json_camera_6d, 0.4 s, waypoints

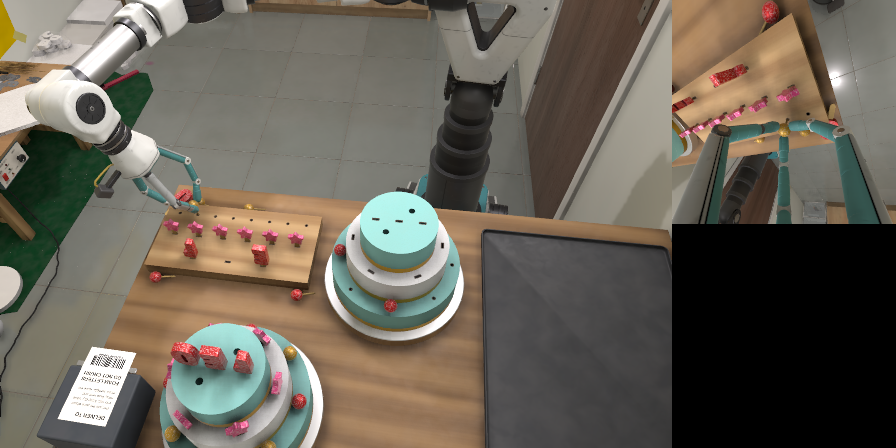R -288 -40 1000, 38 48 79, -44 -66 61, 15, tips 0 -14 198, 12 7 199, -12 7 199. Base. Camera 1638, -4 -61 -79
{"arm": {"position": [-0.288, -0.040, 1.000], "rotation": [-0.814, 0.580, 0.039, -0.441, -0.659, 0.609], "gripper": 0.015, "thumb": [0.000, -0.014, 0.198], "index": [0.012, 0.007, 0.199], "middle": [-0.012, 0.007, 0.199]}, "base": [0.000, 0.000, 0.000]}

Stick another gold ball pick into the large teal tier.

{"arm": {"position": [-0.265, -0.055, 0.934], "rotation": [-0.762, 0.644, -0.064, -0.550, -0.592, 0.589], "gripper": 0.000, "thumb": [0.000, -0.007, 0.196], "index": [0.002, 0.001, 0.195], "middle": [-0.001, 0.001, 0.194]}, "base": [0.000, 0.000, 0.000]}
